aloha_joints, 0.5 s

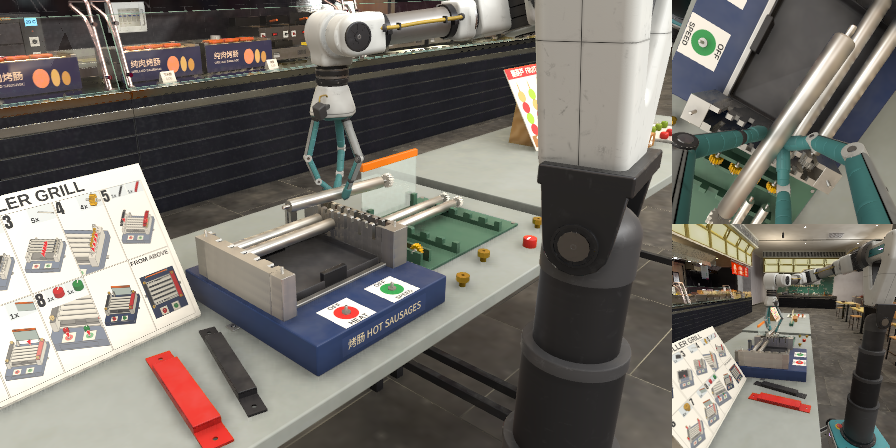R joints 71 51 -86 115 75 -86 72, 521 -212 966, 0 -1 -100, 99 -14 0, 13, tips 0 -27 199, 3 4 199, -7 3 198. Torso joints 489. Base. Camera -140 641 1326, 57 -73 -37, -80 -61 -2
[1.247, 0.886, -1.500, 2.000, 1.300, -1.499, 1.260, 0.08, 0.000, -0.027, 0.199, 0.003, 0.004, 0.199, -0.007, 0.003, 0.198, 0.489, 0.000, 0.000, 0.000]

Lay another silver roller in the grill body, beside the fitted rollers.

[1.212, 0.681, -1.512, 1.910, 1.243, -1.505, 1.376, 0.00, 0.000, -0.006, 0.193, -0.009, -0.015, 0.191, 0.002, -0.007, 0.194, 0.489, 0.000, 0.000, 0.000]
